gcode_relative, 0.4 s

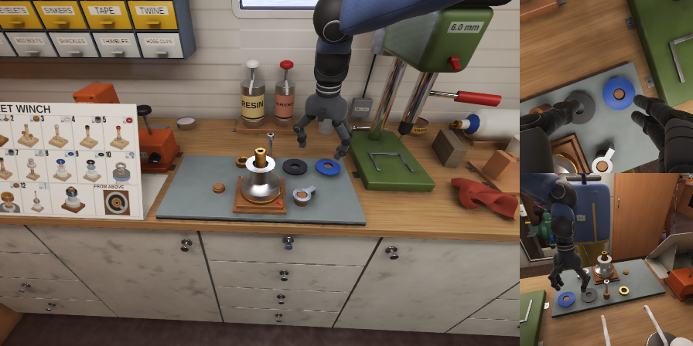R 764 -87 109, 14 -6 -99, -31 -95 2, 89, tips 0 -56 176, 15 55 178, -15 55 178. Camera 140 9 498, 77 11 -63, 14 -99 0

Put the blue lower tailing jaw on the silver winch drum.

G91 G1 X5.4 Y-31.5 Z-32.2 A2.3 B7.4 C-2.0 S88.9
